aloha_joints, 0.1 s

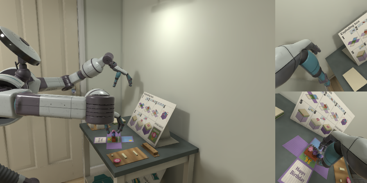R joints 124 37 -101 127 46 -91 97, 649 -45 875, 4 -9 -100, 99 -10 5, 41, tips 21 28 154, 34 89 155, 9 89 155. L joints 107 54 -46 95 62 -89 30, 834 371 1098, 0 0 -100, -100 0 0, 119, tips 22 14 152, 30 -130 154, 6 -130 154. Torso joints 353. Base. Camera 351 -1244 1400, 35 91 -21, 93 -36 2
[1.863, 0.938, -0.809, 1.654, 1.075, -1.558, 0.517, 1.00, 0.022, 0.014, 0.152, 0.030, -0.130, 0.154, 0.006, -0.130, 0.154, 2.171, 0.645, -1.758, 2.216, 0.809, -1.589, 1.694, 0.34, 0.021, 0.028, 0.154, 0.034, 0.089, 0.155, 0.009, 0.089, 0.155, 0.353, 0.000, 0.000, 0.000]

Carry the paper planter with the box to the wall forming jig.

[1.863, 0.939, -0.808, 1.655, 1.076, -1.558, 0.517, 1.00, 0.022, 0.014, 0.152, 0.030, -0.130, 0.154, 0.006, -0.130, 0.154, 2.183, 0.692, -1.769, 2.232, 0.790, -1.460, 1.558, 0.50, 0.021, 0.017, 0.154, 0.034, 0.100, 0.155, 0.009, 0.100, 0.155, 0.353, 0.000, 0.000, 0.000]
